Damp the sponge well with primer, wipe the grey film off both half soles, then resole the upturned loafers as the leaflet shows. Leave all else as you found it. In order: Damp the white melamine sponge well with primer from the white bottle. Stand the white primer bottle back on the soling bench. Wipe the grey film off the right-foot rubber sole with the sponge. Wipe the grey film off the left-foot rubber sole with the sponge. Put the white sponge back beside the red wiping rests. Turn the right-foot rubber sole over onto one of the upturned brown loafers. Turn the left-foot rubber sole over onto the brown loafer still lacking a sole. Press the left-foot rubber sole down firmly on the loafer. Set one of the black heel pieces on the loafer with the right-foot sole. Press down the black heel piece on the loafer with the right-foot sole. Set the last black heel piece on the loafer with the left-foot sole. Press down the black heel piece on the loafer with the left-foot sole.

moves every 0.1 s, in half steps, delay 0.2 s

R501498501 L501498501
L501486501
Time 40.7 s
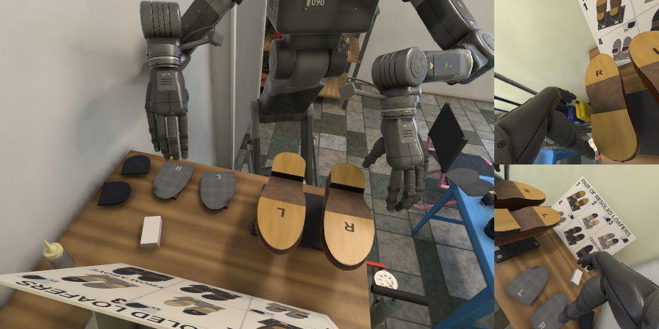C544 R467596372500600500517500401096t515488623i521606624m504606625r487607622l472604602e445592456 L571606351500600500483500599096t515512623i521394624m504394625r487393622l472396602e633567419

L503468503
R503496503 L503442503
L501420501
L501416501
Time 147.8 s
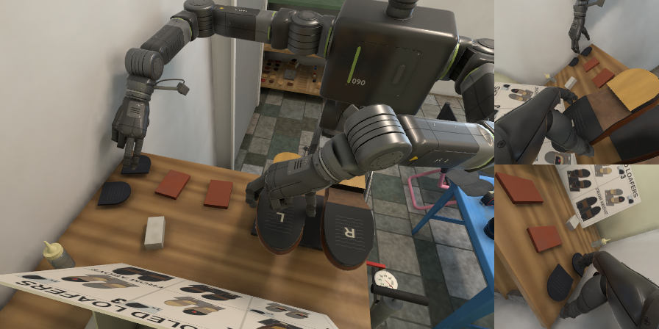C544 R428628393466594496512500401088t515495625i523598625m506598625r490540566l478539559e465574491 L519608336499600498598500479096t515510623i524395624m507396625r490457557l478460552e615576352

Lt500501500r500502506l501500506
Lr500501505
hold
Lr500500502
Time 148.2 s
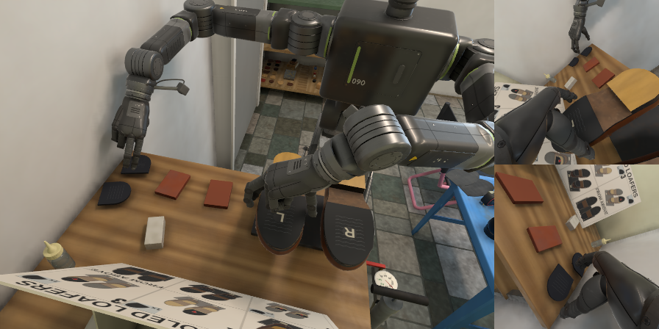C544 R428628393466594496512500401088t515495625i523598625m506598625r490540566l478539559e465574491 L519608337499600498598500479096t515512623i524394624m507393625r490460565l479461559e615576352

R503500503 L504496502l500500501
R504510502 L504488502
R503524500500502500500 L506478500499500499500
R503536500 L517468493498500491500
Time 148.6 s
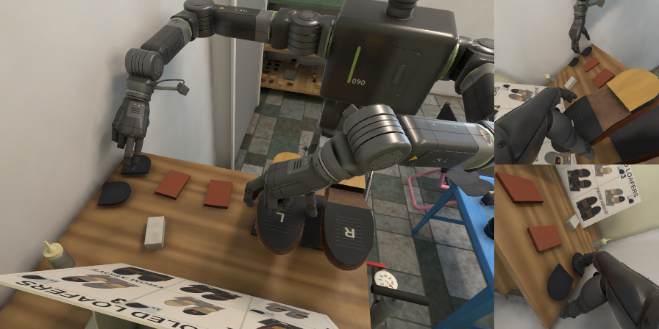C544 R429630393466594496512500401088t515495625i523598625m506598625r490540566l478539559e465574491 L520607336499600497598500479096t515512623i524394624m507393625r490460566l479461560e615576352

R503542500499502501500 L532466482498500483500
R503534500 L547470472496500474500
R504518502 L554484471492500470500e485456508
R504506502 L542498478493500477500
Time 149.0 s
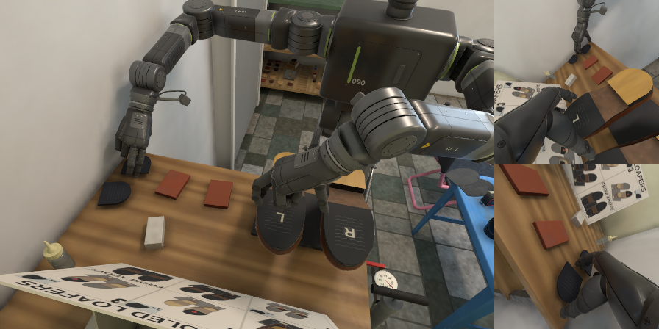C544 R428638393466594496511500401087t515495625i523598625m506598625r490540566l478539559e464575490 L527601332514599495597485479096t515512623i524394624m507393625r490460566l479461560e614569353

L525512489497500487500
L512520495
L504520499
L503522500
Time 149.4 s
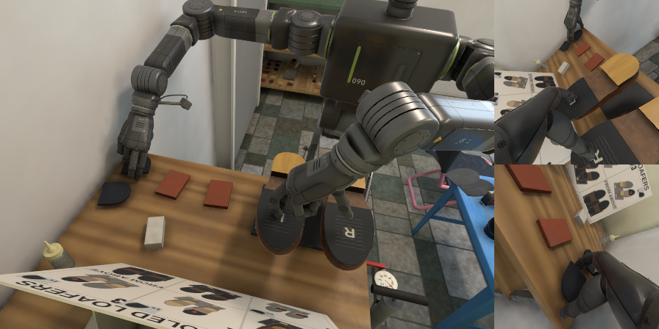C544 R429639393466594496511500401087t515495625i523598625m506598625r490540566l478539559e464575490 L532603329521597492595478479096t515512623i524394624m507394624r490460566l479461560e614567353

L504522499
L504522499m499499502
Lm499498502
hold
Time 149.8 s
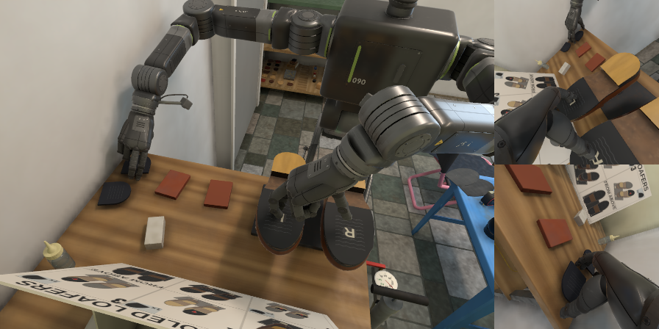C544 R429639393466594496511500401087t515495625i523598625m506598625r490540566l478539559e464575490 L531603329519598492596480479096t515512623i524394624m507396624r490460566l479461560e615568352

Lm499497502
Lm499496502
hold
R500498497 Lm499495502
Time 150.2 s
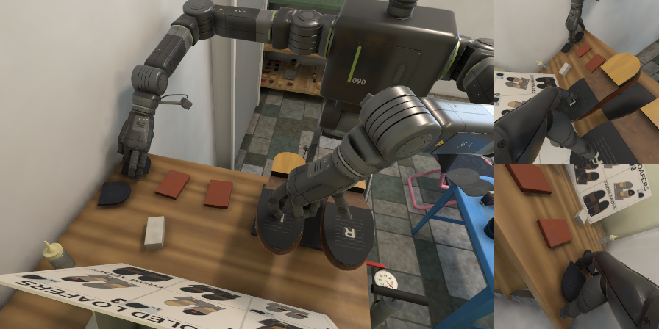C544 R429639393466594496511500401087t515495625i523598625m506598625r490540566l478539559e464575490 L531603329518598492596480479096t515512623i524394624m506396625r490460566l479461560e615568352

R499498496
Lm499494501
hold
hold
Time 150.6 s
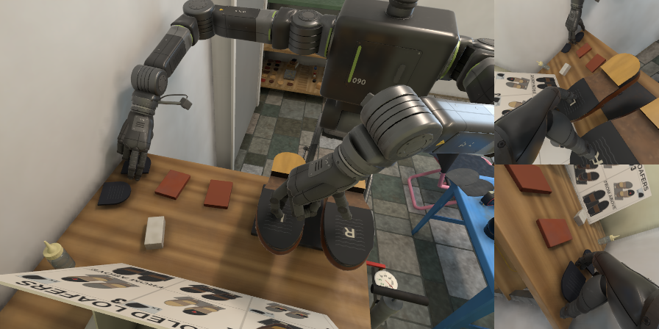C544 R429639393466594496511500401087t515495625i523598625m506598625r490540566l478539559e464575490 L532603329518598492596481479096t515512623i524394624m506396626r490460566l479461560e615568352

Rt500503500i500495500m500495500 Lm499493500
hold
Ri500495500m500495500 Lm499492500
Rt500502499i500495500m500495500
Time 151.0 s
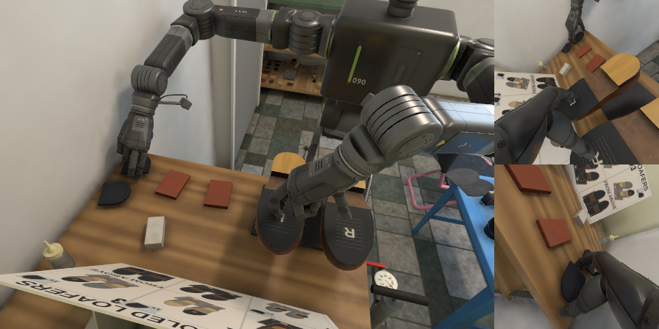C544 R429638393466594496511499401081t515498625i523594625m506594625r490540566l478539559e464575490 L532603329518598492596481479096t515512623i524394624m506395626r490460566l479461560e615568352

Rt500502499i500495500m500495500 Lm499492499
Rt500503500i500495500m500495500
Rt500505500i500495500m500495500 Lm499491499
Rt500506500i500495500m500495500
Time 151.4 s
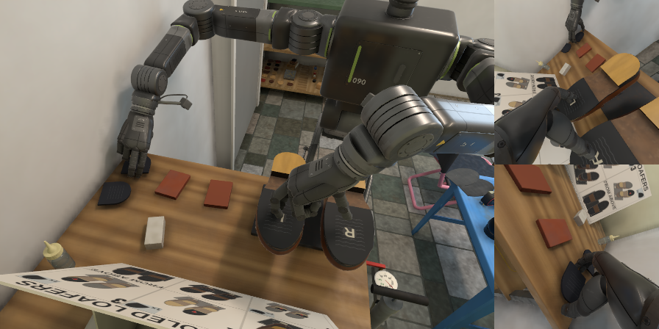C544 R429638393466594496511499401072t515501624i523588625m506588625r490540566l478539559e464575490 L532603329518598492596480479096t515512623i524394624m506395625r490460566l479461560e615568352

Ri500495500m500495500
Rt500502500i500499500m500499500
Rt500507500i500497500m500498499r500500499l500501499 Lm499491500
Rt500511501i500496500m500496499r500500497l501500497
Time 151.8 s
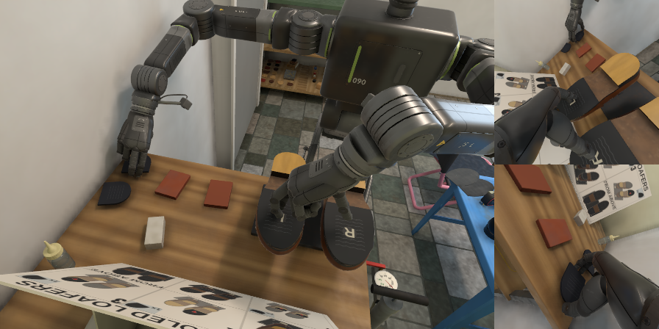C544 R429638393466594496511499401068t515502624i523585625m506585626r490540566l478539559e464575490 L532603329518598492596480479096t515512623i524394624m506395625r490460566l479461560e615568352

R500494497l501501497 L504516499
R500486497t501511500i500494500m500494499r500500497 L504502499m499490499
R507470496r500500497l501501498 L512478495500500494500
R522454494500502500500l500500498 L523448490503500503500
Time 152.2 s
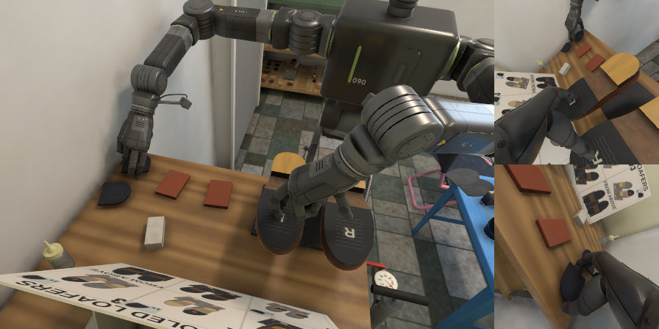C544 R428637393466594496511500401066t515504625i524585625m506585625r490540563l479540556e464575490 L532602329520598492596479479096t515512623i524394624m507393626r490460566l479461560e615568352

R546440491500504500500r500500497l500500498 L548424482505500514500m500504500
R573432486500506500500 L572420476508500525500m501508501e577482475
R589430480500506500500m500495500r500501497l500501498 L575434473510500526500e576494478
R599432476500506500500 L558452478507500520500
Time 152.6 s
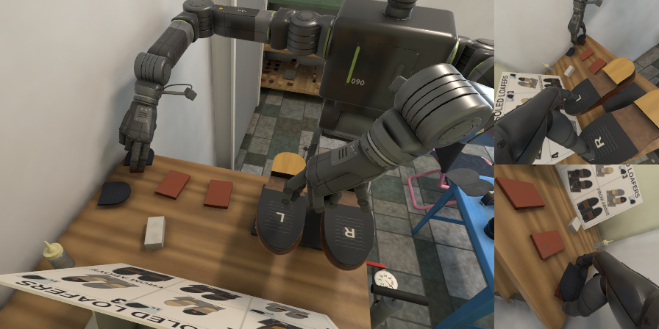C544 R437626390466594497508499400066t515504624i524585625m506585625r490540560l479540554e465574492 L540589325510599496597489478096t515512623i524394624m506390625r490460566l479461560e625564349

R601436475501508499500 L530476489505500512500
R601436475501508499500i499494500r500501498l500501498 L511490498m500501500
R601434475500508500500
R603432475500508500500e485486435
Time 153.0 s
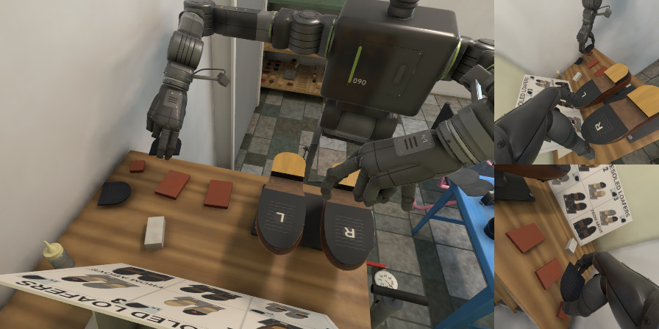C544 R461610384466594499502500400066t515504624i524585625m506585625r490541557l478541552e463574487 L548583322500600500598500478096t515512623i524394624m506393625r490460566l479461560e634565347

R608438474501508499500r499502499e489480419
R611446474500508500500e493478410
R613464474500508500500e497478404
R615478473500508500500
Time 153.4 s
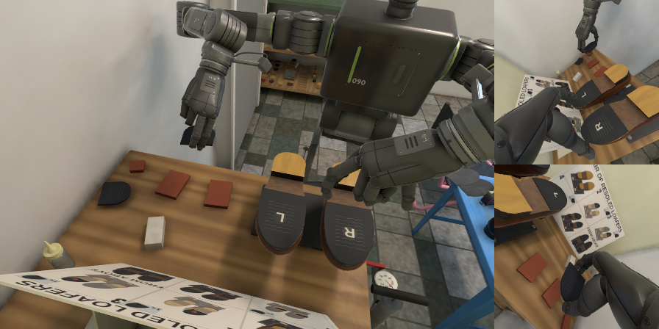C544 R481599379466594501496499400066t515504624i523585625m506585625r490543556l478542551e461570470 L548583322500600500598500478096t515512623i524394624m506394625r490460566l479461560e634565347

R618492473501508499500
R621500473501508499500
R621502473500508500500e542472372
R623504473500506500500
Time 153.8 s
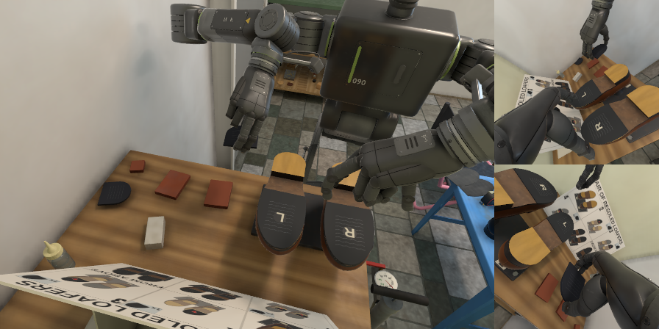C544 R509597373467594503490500401066t515504624i523585625m506585625r490543556l478542551e464566445 L548583322500600500598500478096t515512623i524394624m506394625r490460566l479461560e634564347

R623502473500506500500e570462377
R623504473500508500500e586434389
R622504475500508500500e598418405 Le497500500
R619504474500508500500e607424418
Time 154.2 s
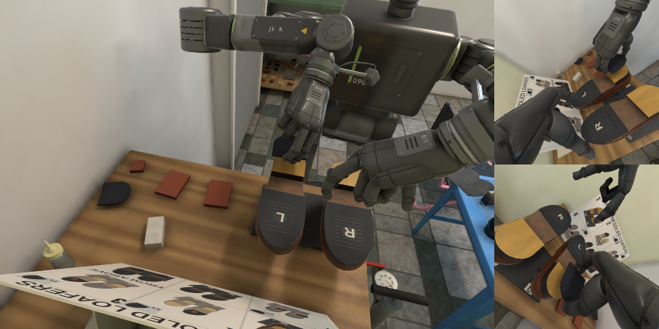C544 R532598367466594505485500401066t515504624i523585625m506585625r490543556l478542551e479556419 L548583322500600500598500478096t515512623i524394624m506394625r490460566l479461560e634565347

R606508478500506500500e602442434
R583514482499504499500e581476450
R554516489499502499500e552500465
R526516496
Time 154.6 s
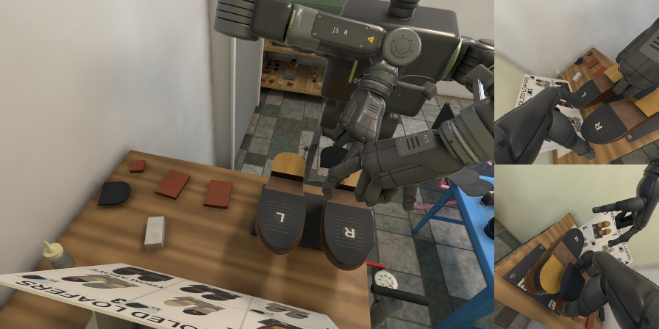C544 R556601362466594507480499402066t515504624i523585625m506585625r490543556l478542551e500543404 L549583322500600500598500478096t515512623i524394624m506394625r490460566l479461560e634564347

R510508499
R503504503
hold
hold
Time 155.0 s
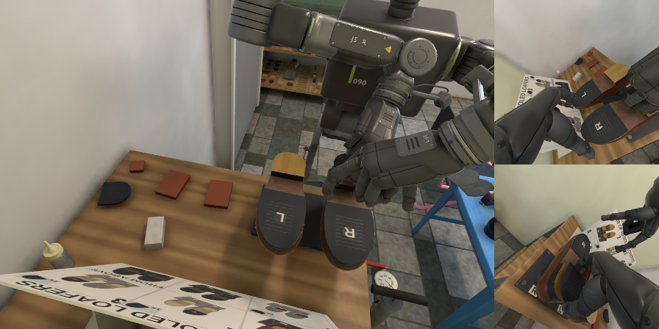C544 R559603361467594506480499402066t515504624i523585625m506585625r490543556l478542551e504545401 L548583322500600500598500478096t515512623i524394624m506394625r490460566l479461560e634565347

R500498503500502500500
hold
hold
hold
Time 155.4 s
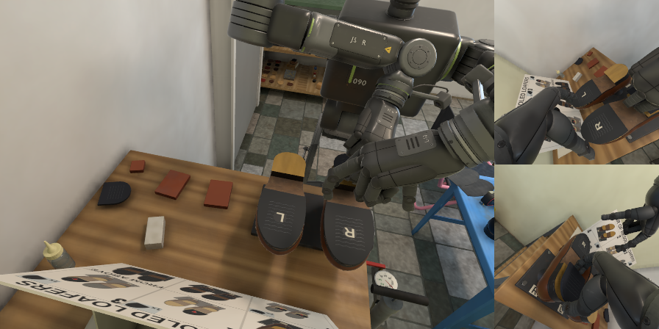C544 R558603361467594507479499402066t515504624i523585625m506585625r490543556l478542551e504545401 L548583322500600500598500478096t515512623i524394624m506394625r490460566l479461560e634565347

hold
R500498503 L497498503
R500498506
hold
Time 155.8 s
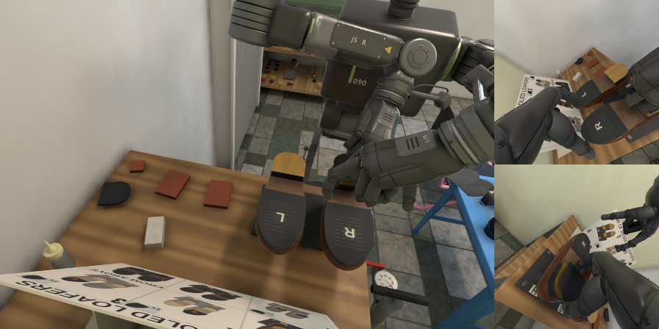C544 R558603361467594507479500402066t515504624i523585625m506585625r490543556l478542551e504545401 L548583322500600500598500478096t515512623i524394624m506394625r490460566l479461560e634565347

hold
hold
R499504499501498501500
R499512496
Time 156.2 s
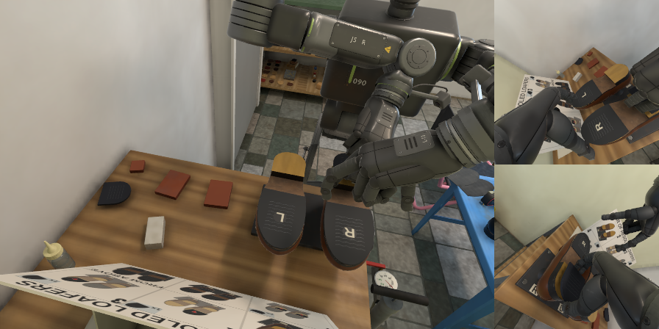C544 R558603362467594507479500402066t515504624i523585625m506585625r490543556l478542551e503545401 L548583322500600500598500478096t515512623i524394624m506394625r490460566l479461560e633564347

R499518496503496500500
R500518497503496500500
R500514500
R501508501
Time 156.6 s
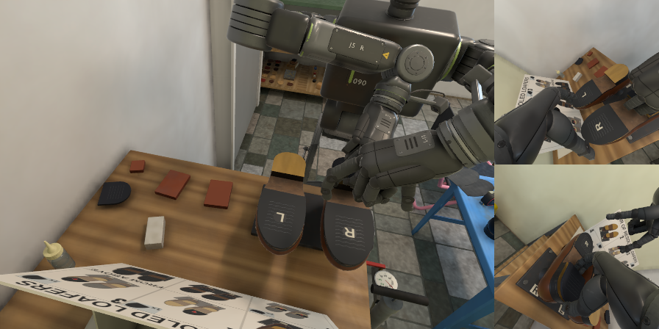C544 R558607360466594508481501402066t515504624i523585625m506585625r490543556l478542551e503547400 L548583322500600500598500478096t515512623i524394624m506394625r490460566l479461560e633564347

R501504504
hold
hold
Rt499508500i500495500m500495499
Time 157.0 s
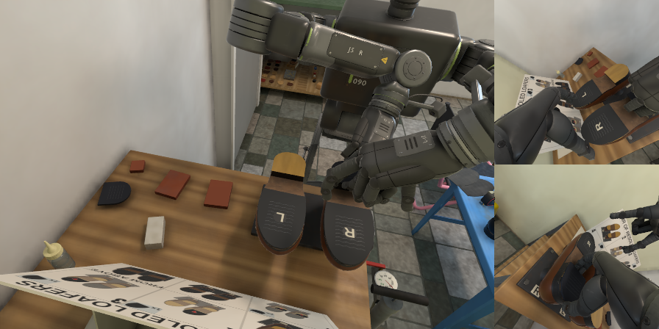C544 R558608360466594507481501402066t515504624i523586625m506585625r490543556l478542551e503547400 L548583322500600500598500478096t515512623i524394624m506394625r490460566l479461560e633564347

Rt500503500i500498500m500498500
Rt500499500i500501500m500501500
Ri500501500m500501500
Rt500498500i500502500m500502500
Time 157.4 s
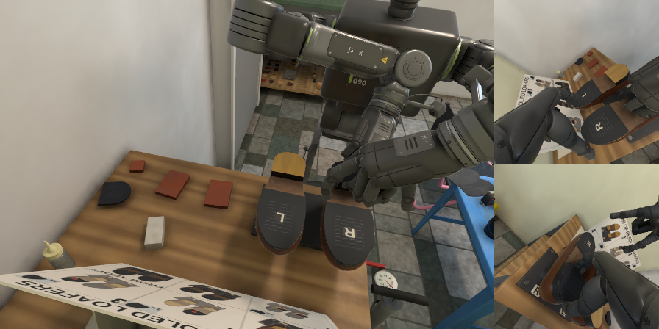C544 R558608360466594507481501402068t515504624i523587625m506586625r490543556l478542551e503547400 L548583322500600500598500478096t515512623i524394624m506394625r490460566l479461560e633564347

Rt500497500i500502500m500502500
Rt500494500i500506500m500507500r500499501l500499501
Rt500492500i500509500m500510500r500499502
Rt500495500m500508500r500498506l501498505
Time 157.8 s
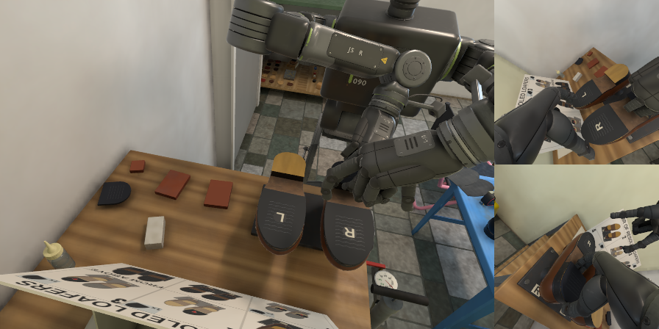C544 R558608361466594508481501402078t515499624i523592625m506592625r490543556l478541551e503547400 L548583322500600500598500478096t515512623i524394624m506394625r490460566l479461560e633564347

Rr500499504l501499504
Rr500499507l501498504
R500490503l501499503
R500480503r500499504
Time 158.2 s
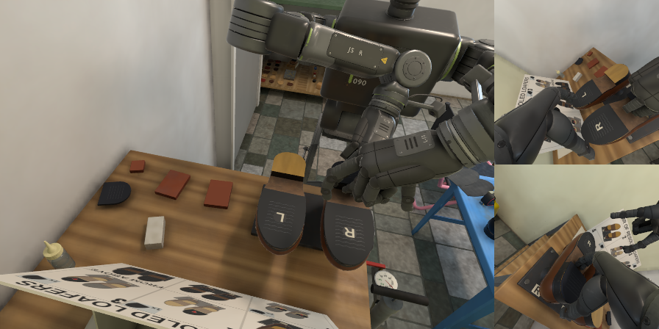C544 R558608361466594508481501402087t515495624i523598625m506598625r490541563l479539556e503548400 L548583322500600500598500478096t515512623i524394624m506394625r490460566l479461560e633564347

R501470513507500499500l500500502
R504466526516500497500e499476511
R505468541526502496500l500500501e502460517
R505476551531502496500e502468514
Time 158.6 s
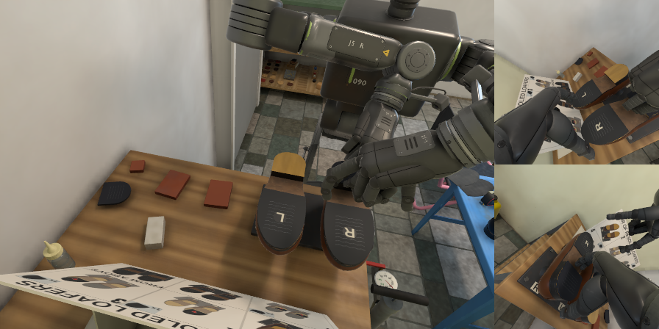C544 R558603363467593513481507402087t515495624i523598625m506598625r490540566l478539558e503544401 L548583322500600500598500478096t515512623i524394624m506394625r490460566l479461560e633564347

R506492543526500496500e500490506
R503508524516500497500
R501516510l500501501
R501518504
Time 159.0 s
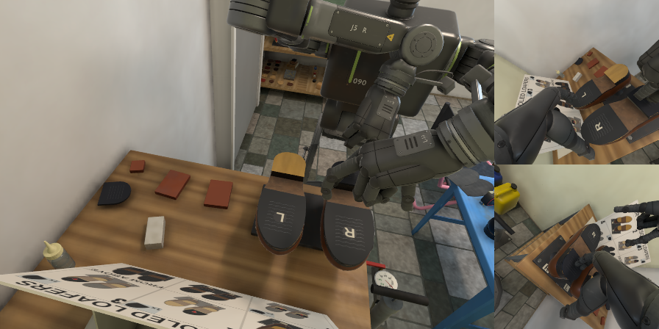C544 R559601372470591530481525405087t515495624i523598625m506598625r490540566l478539559e503541403 L548583322500600500598500478096t515512623i524394624m506394625r490460566l479461560e633564347

R501518504503500500500i501501500
R498520504
hold
Ri504502500
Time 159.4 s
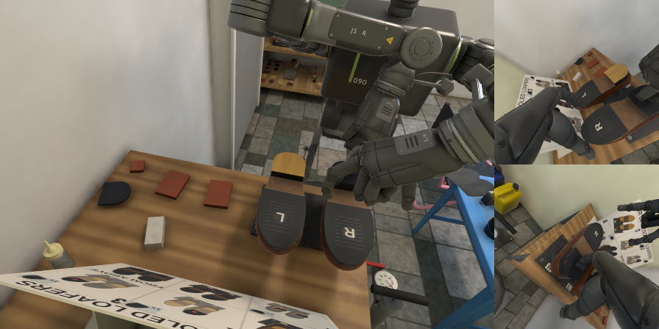C544 R560602372470591528481523405087t515495624i520596625m506598625r490540566l478539560e503541403 L548583323500600500598500478096t515512623i524394624m506394625r490460566l479461560e633564347

Ri504503500
hold
R495516507i505504500
R495504507i506505500
